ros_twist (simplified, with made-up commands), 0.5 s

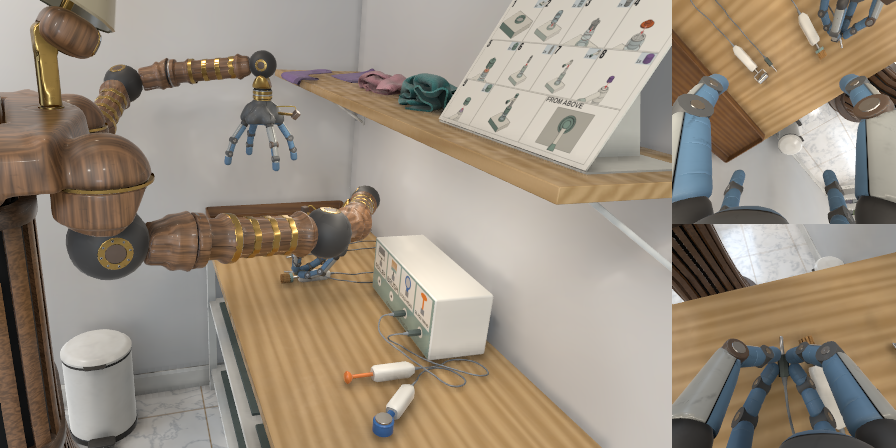R 654 192 872, -57 28 -77, 80 38 -45, 19, tips 0 -19 176, 17 0 175, 3 19 176, -20 -4 177. L 638 452 1147, 0 0 -100, 0 -100 0, 195, tips 0 110 179, 110 0 179, 0 -110 179, -110 0 179. Base. Camera -25 -1166 1559, 48 81 -34, 87 -49 5

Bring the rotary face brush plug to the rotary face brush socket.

right_twist: {linear: {x: 0.024, y: -0.026, z: 0.036}, angular: {x: -0.05, y: -0.04, z: -0.96}}
right_gripper: {position: 0.004}
right_thumb: {thumb_x: 0.000, thumb_y: 0.000, thumb_z: 0.000}
right_index: {index_x: 0.000, index_y: 0.000, index_z: 0.000}
right_middle: {middle_x: 0.000, middle_y: 0.000, middle_z: 0.000}
right_ring: {ring_x: 0.000, ring_y: 0.000, ring_z: 0.000}
left_twist: {linear: {x: 0.000, y: -0.001, z: 0.000}, angular: {x: 0.00, y: 0.00, z: 0.00}}
left_gripper: {position: 0.195}
left_thumb: {thumb_x: 0.000, thumb_y: 0.000, thumb_z: 0.000}
left_index: {index_x: 0.000, index_y: 0.000, index_z: 0.000}
left_middle: {middle_x: 0.000, middle_y: 0.000, middle_z: 0.000}
left_ring: {ring_x: 0.000, ring_y: 0.000, ring_z: 0.000}
cmd_vel: {linear: {x: 0.000, y: 0.000}, angular: {z: 0.000}}
